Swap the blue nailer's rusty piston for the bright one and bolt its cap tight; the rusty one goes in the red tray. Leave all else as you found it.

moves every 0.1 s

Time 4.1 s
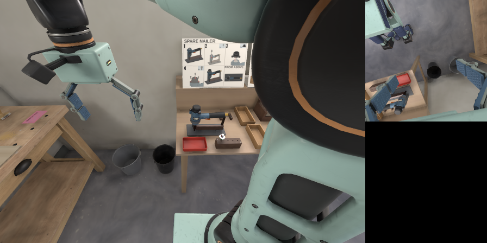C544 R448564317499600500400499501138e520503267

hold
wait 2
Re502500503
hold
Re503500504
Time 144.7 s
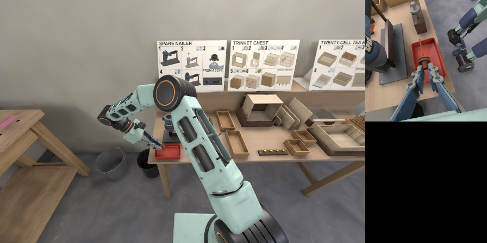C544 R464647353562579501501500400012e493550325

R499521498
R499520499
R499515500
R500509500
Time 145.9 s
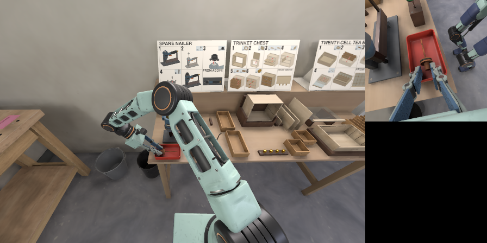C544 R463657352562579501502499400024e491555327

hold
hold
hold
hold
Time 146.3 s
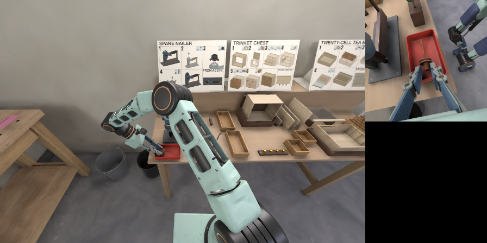C544 R463657352562579501502499400024e491555327

hold
R499495500
R498489500
R496480500
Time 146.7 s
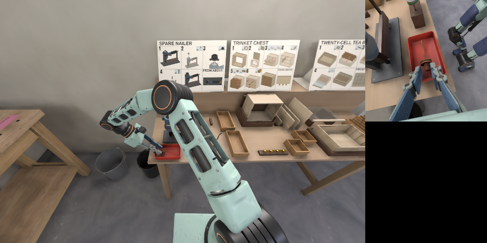C544 R463653352562579501502499400024e491554326

R497473500500500501510
R507467500500500505500e524473496
R522465500500501511500
R538464500499501517500
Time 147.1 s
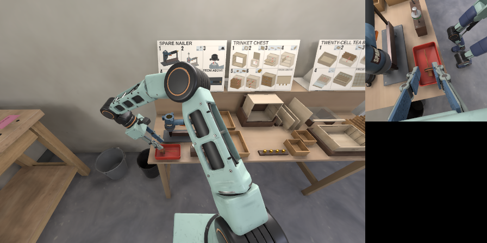C544 R468639352552585501502500400034e501542324

R548463499499500521500
R553463499499500523500e575439451
R552465498498501523500e557444434
R551473499498501521500e542458434
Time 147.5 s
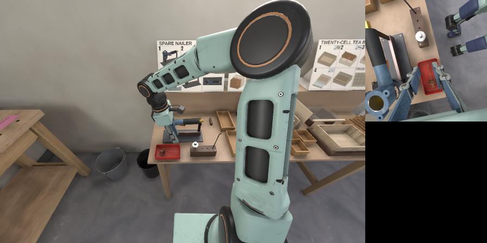C544 R490624352521598500502500400034e531516304

R551482500499501518500e533473445
R549496501499500514500
R545507501499500510500
R534510501499500506500
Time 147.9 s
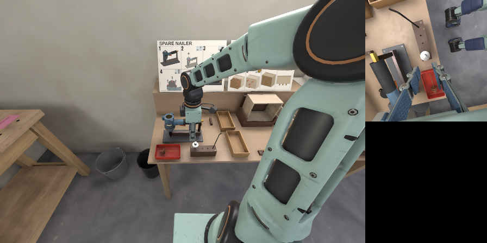C544 R510623353502600500502500400034e542508285

R522507500499500503500
R510504499
R504502500
hold
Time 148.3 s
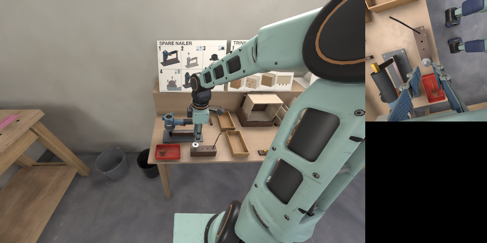C544 R514624352500600499502499400034e545508285

hold
R499508499500500500492
R499516499
R499520500
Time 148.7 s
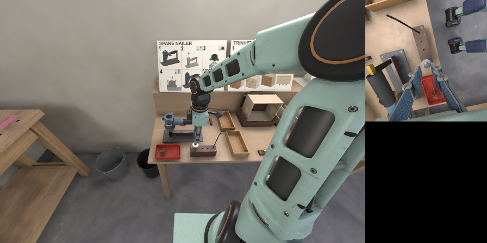C544 R514629352500600499502499400026e545508287

R500518500
R500514500
R500509500
hold
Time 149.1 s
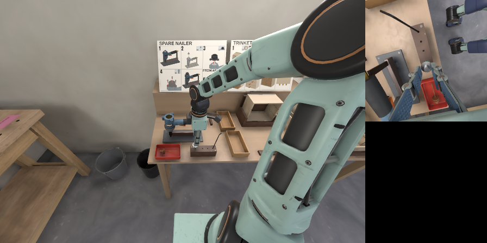C544 R514634352500600499502499400026e547510291

hold
R500500500
R500500500501500500474
hold
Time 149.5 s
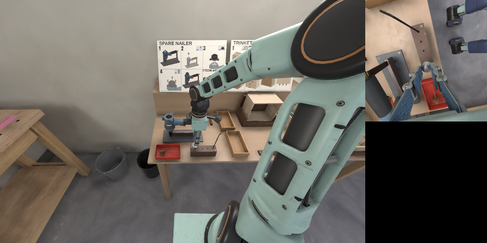C544 R514634352500600500502500400019e547510291

hold
hold
hold
hold
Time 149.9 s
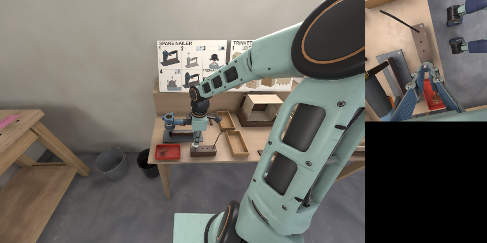C544 R514634352500600500502500400012e546510290

hold
hold
R500494500
R500486500
R500472500
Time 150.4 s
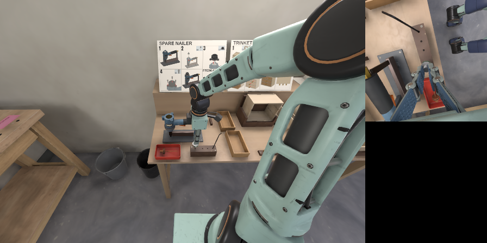C544 R514632352500600500502500400012e546509288

R499460501
R493452504
R484450509
R475450516
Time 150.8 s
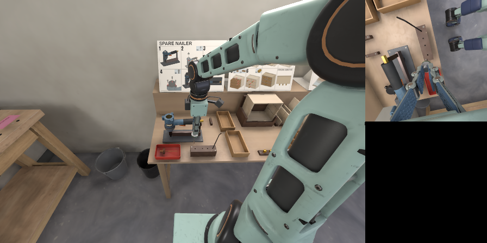C544 R512615354500600501502501400012e541505280

R469450521
R465452523
R465458524
R465470528
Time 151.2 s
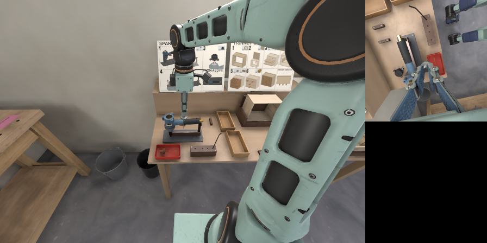C544 R497591363500600500502500400012e540508288

R465483532
R466495534
R468501532
R477503524
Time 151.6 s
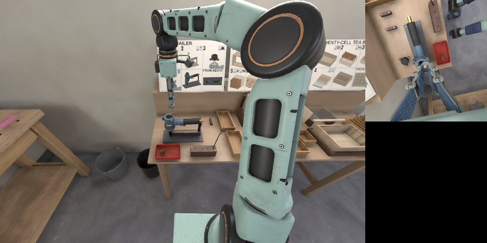C544 R484587375500600499502499400012e535517306

R485503516
R493501507
hold
R500500500
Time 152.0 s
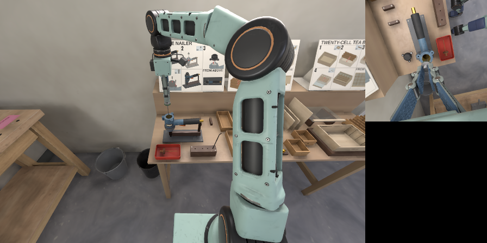C544 R478587381500600500502500400012e532521311

hold
hold
R500504500e503502503
R500509500
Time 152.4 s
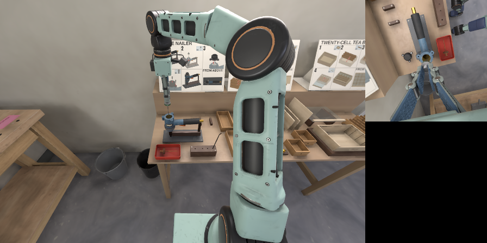C544 R479588381500600500502500400012e532521311

R500519500
R499526500
R500528500
R500526500
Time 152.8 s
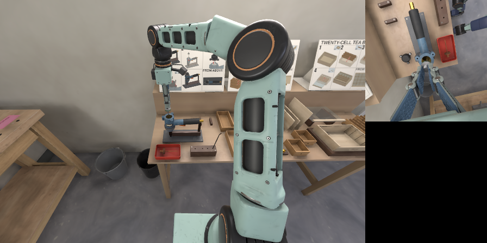C544 R478598381500600500502500400012e533522312

R500524500
R500521500
R500517500
R500514500
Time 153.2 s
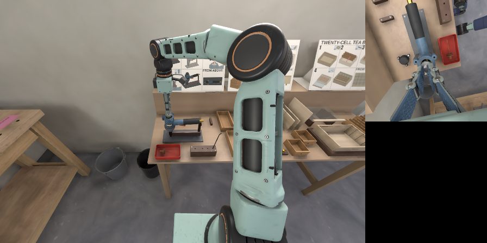C544 R478607381500600500502500400012e534523314

R500513500
R499512500
R499509500
R499505500
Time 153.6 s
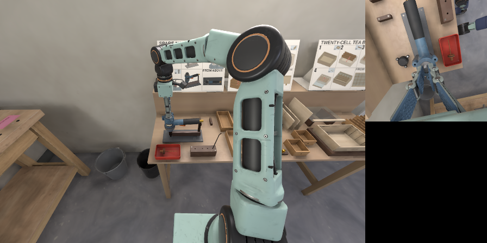C544 R478611381500600500502500400012e534524315

hold
hold
R500501501500500500500
hold
hold
hold
R500500500
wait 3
R500500500500500500520
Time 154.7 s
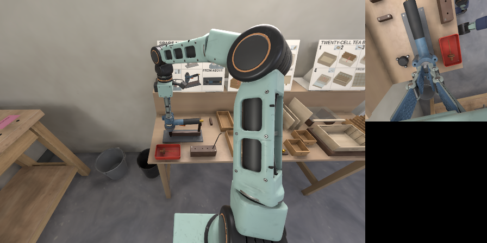C544 R479611381500600500502500400012e534524314

hold
hold
hold
hold
hold
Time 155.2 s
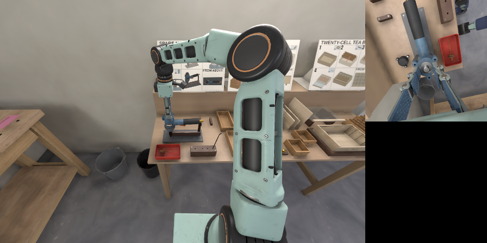C544 R479611381500600500502500400032e534524314

R499493501
R499486503499500500530
R498483516
R498486533
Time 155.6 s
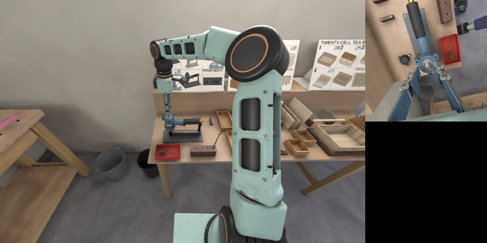C544 R478606384500600500502500400038e533525316

R498493547
R497499554
R498512549
R498527538
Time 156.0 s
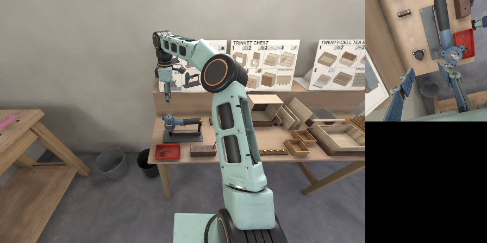C544 R477606404500600498502499400062e523541329

R499543523
R499556510
R500561502
R500558500e510513508
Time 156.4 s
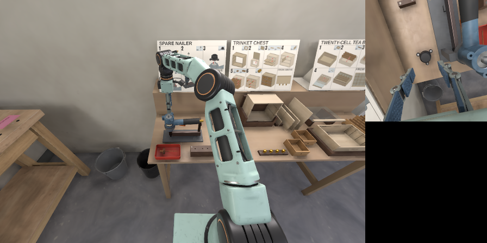C544 R477628410500600499502499400062e522551335

R501546500
R501531500
R500515500
hold
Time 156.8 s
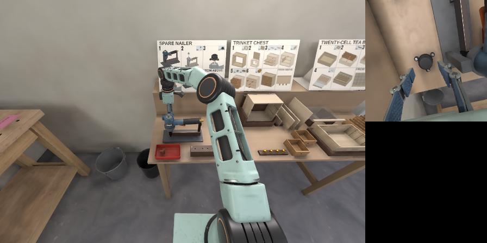C544 R477642410500600499502499400062e524555338

hold
hold
R500508500500500500494
R500517500
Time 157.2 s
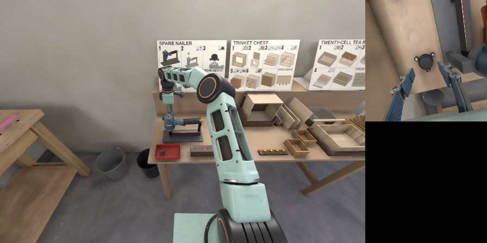C544 R477643410500600500502500400062e524556338

R500522500
R499519500501500500500
R499514500
R500509499
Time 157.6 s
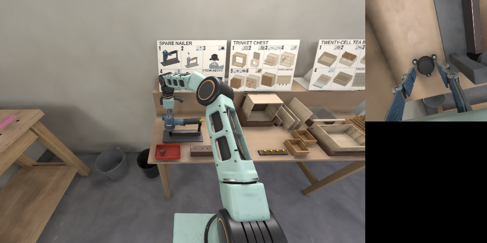C544 R477652410500600500502500400056e524558339

R500505500
hold
hold
R500499500500500500460
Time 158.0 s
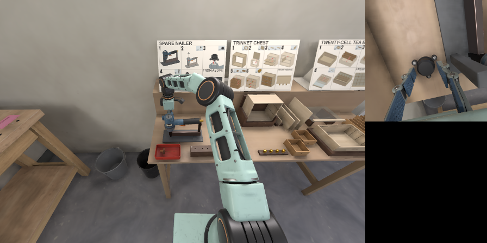C544 R477653410500600500502500400056e524559339

R500499500500500500460
R500500500500500500460
R500500500500500500460
R500500500500500500490
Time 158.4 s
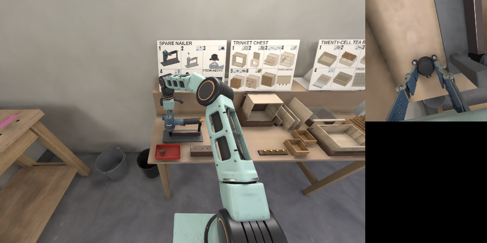C544 R477653410500600500502500400044e524559339

R500500500500500500490
R500500500500500500490
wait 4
R500494500
R500484500
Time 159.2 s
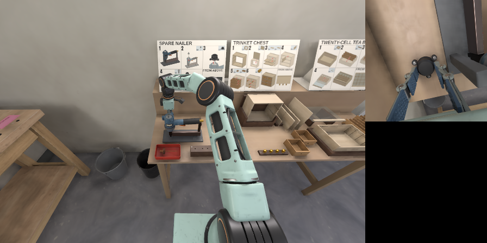C544 R477652410500600500502500400043e524558339

R500466500
R500451500
R500441500
R499438500
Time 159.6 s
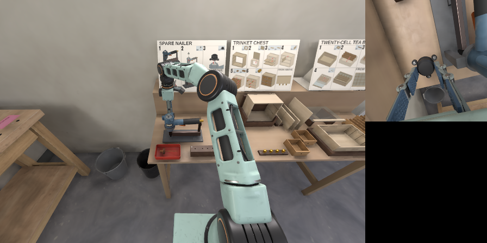C544 R477636410500600501502501400043e523551335

R500437500
R500437499
R500444494
R500454486e499486492
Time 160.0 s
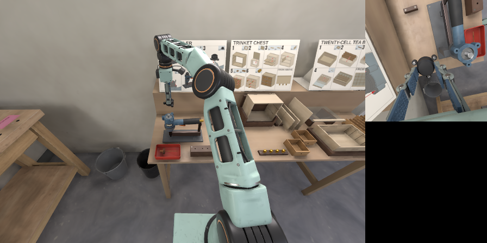C544 R477609410500600501502501400043e519545332

R501472473
R502489461
R501497453
R501499451
